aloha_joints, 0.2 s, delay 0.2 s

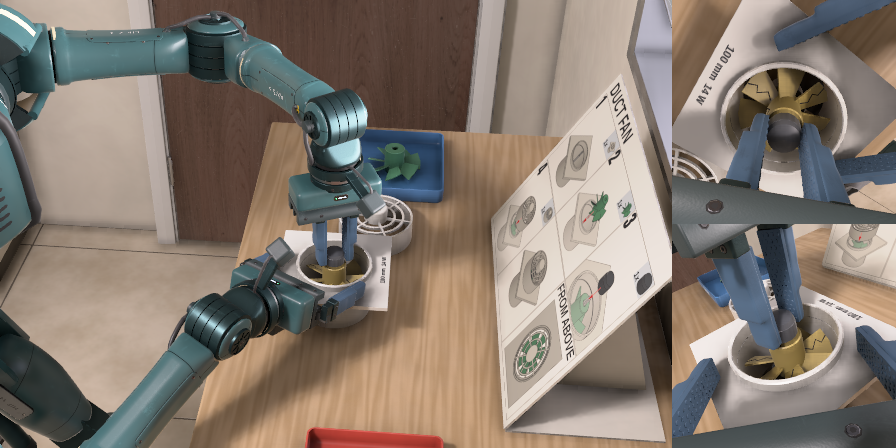R joints 30 23 -42 109 -131 40 -9, 504 37 79, 52 80 -28, 84 -55 0, 110. L joints 87 18 -81 77 -95 97 -13, 524 66 92, 0 0 -100, -94 -33 0, 26. Torso joints 372. Base. Camera 546 -974 941, -2 79 -61, 100 3 1
[1.512, 0.320, -1.406, 1.343, -1.658, 1.700, -0.220, 0.23, 0.520, 0.407, -0.730, 1.907, -2.283, 0.704, -0.157, 1.00, 0.372, 0.000, 0.000, 0.000]

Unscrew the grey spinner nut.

[1.497, 0.319, -1.374, 1.348, -1.681, 1.721, 0.701, 0.00, 0.525, 0.405, -0.740, 1.894, -2.294, 0.737, -0.150, 1.00, 0.368, 0.000, 0.000, 0.000]
